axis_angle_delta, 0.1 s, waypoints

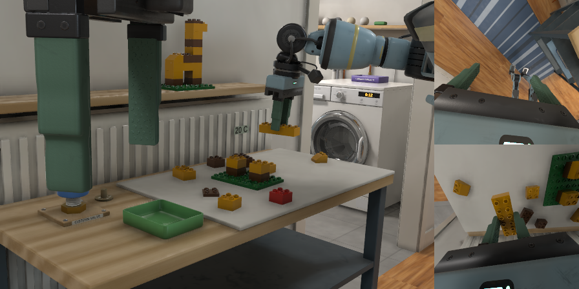R 399 -625 911, 9 -5 -99, 42 91 -1, 30. L 464 316 1042, 0 0 -100, 0 -100 0, 110. Base. Camera 354 602 1103, 16 -97 -20, -99 -16 3

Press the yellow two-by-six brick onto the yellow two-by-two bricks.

right position: 4.8 13.1 -0.4; rotation: 0.39 -0.06 -0.92 1.2; gripper: 0.0
left position: 0.0 0.0 0.0
base: 0.0 0.0 0.0
